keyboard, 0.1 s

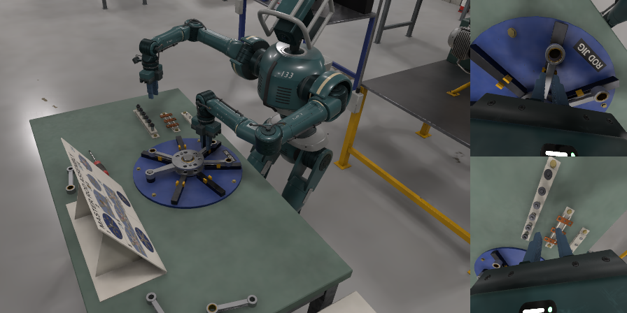R -318 813 1504, 0 100 -1, 37 0 93, 28. L -76 901 1254, 0 100 1, 83 1 -56, 14. Base. Camera 955, 3 60 80, 100 -4 0

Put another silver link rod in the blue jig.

L> a1 x14
